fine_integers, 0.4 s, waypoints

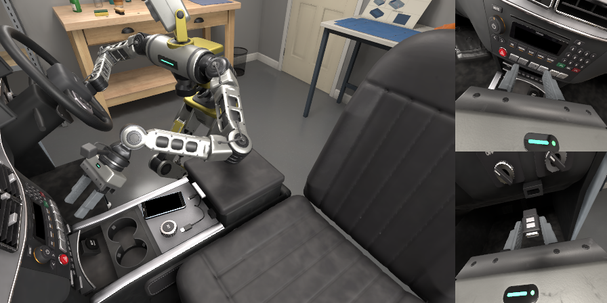R 478 -308 198, 93 -19 -33, -20 -98 0, 35. L 635 294 260, 84 -4 -53, -5 -100 -1, 50. Base. Camera 685 804 751, -58 -50 -65, -66 75 2
47758,-30824,19831,24587,-2438,17465,3499,63457,29436,26005,27331,-790,15060,4976,0,0,0

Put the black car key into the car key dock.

49475,-32275,21532,24348,-3150,17068,0,63452,29356,25950,27337,-819,15079,4976,45,-10,-5
